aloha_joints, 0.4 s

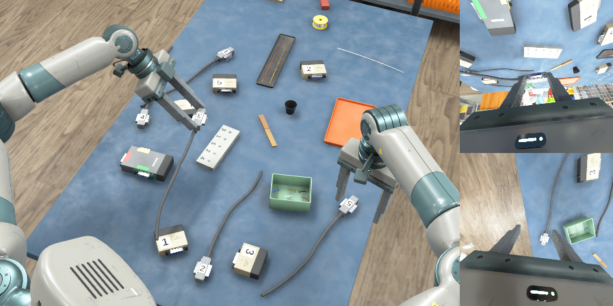R joints 106 26 -101 79 -75 89 -124, 696 -154 139, -1 0 -100, 9 100 0, 85. L joints 89 56 -79 83 116 -71 -46, 710 301 155, 22 -61 -76, 94 34 1, 59. Torso joints 562. Base. Camera -94 -315 1199, 55 35 -76, 55 -84 1
[1.550, 0.976, -1.373, 1.448, 2.020, -1.232, -0.802, 0.46, 1.846, 0.450, -1.767, 1.370, -1.313, 1.550, -2.159, 0.66, 0.562, 0.000, 0.000, 0.000]

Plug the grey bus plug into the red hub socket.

[1.500, 1.177, -1.317, 1.484, 2.105, -1.351, -0.983, 0.38, 1.763, 0.334, -1.778, 1.157, -1.347, 1.512, -2.223, 0.59, 0.562, 0.000, 0.000, 0.000]
